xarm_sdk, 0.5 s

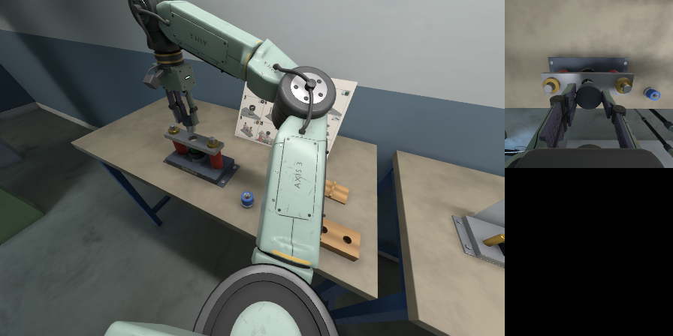R 673 294 205, 0 0 -100, -29 -96 0, 43. Base. Head 10 46. Camera 235 14 471, 69 12 -72, 17 -99 0
arm.set_servo_cartesian([673.4, 294.3, 205.0, 180.0, -0.2, -17.1])
arm.set_gripper_position(302)
base.move(0.0, 0.0, 0.0)
head.move(9.8, 45.8)

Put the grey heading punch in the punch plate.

arm.set_servo_cartesian([671.7, 296.7, 183.7, 180.1, 0.0, -17.1])
arm.set_gripper_position(235)
base.move(-0.1, -0.2, 0.0)
